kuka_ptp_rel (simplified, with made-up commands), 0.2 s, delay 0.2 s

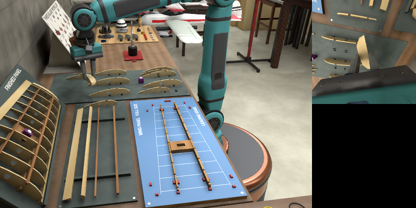R joints -9 -5 107 0 78 77, 595 83 80, 1 -1 -100, 93 37 1, 25. Camera 536 1161 538, -16 -86 -49, -98 19 0

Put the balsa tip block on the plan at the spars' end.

PTP_REL {A1 -3.19, A2 -3.10, A3 2.74, A4 -0.31, A5 0.39, A6 -5.02}
GRIP(1.4)
